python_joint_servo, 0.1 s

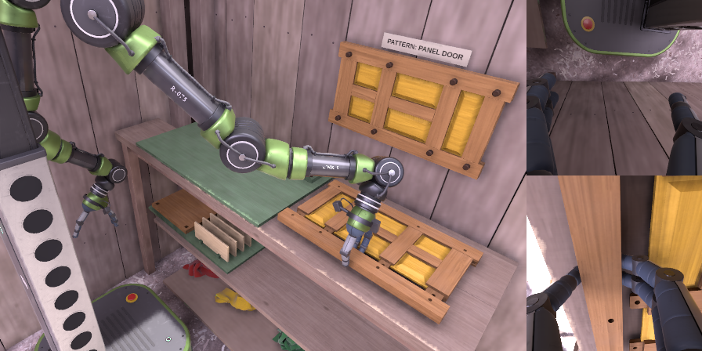R joints 45 37 49 -28 -111 -51, 447 -647 885, 6 0 -100, 100 3 6, 34, tips 0 -42 146, 12 10 146, -12 9 146. L joints 0 -20 68 0 -98 0, 110 220 619, -17 0 -98, -98 0 17, 126, tips 0 75 145, 12 -74 147, -12 -74 147. Torso joints 706. Base. Camera -256 -940 1574, 62 56 -54, 69 -72 5
right.servo_j([0.786, 0.653, 0.856, -0.482, -1.933, -0.891])
right.gripper.move(0.034)
right.move_thumb(0.000, -0.042, 0.146)
right.move_index(0.012, 0.010, 0.146)
right.move_middle(-0.012, 0.009, 0.146)
left.servo_j([-0.004, -0.349, 1.190, 0.002, -1.713, 0.003])
left.gripper.move(0.126)
left.move_thumb(0.000, 0.075, 0.145)
left.move_index(0.012, -0.074, 0.147)
left.move_middle(-0.012, -0.074, 0.147)
torso.move(0.706)
base.move(0.000, 0.000, 0.000)

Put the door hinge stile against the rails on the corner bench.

right.servo_j([0.771, 0.682, 0.765, -0.504, -1.900, -0.873])
right.gripper.move(0.019)
right.move_thumb(0.000, 0.003, 0.132)
right.move_index(0.012, -0.026, 0.124)
right.move_middle(-0.012, -0.027, 0.123)
left.servo_j([-0.003, -0.349, 1.190, 0.001, -1.712, 0.003])
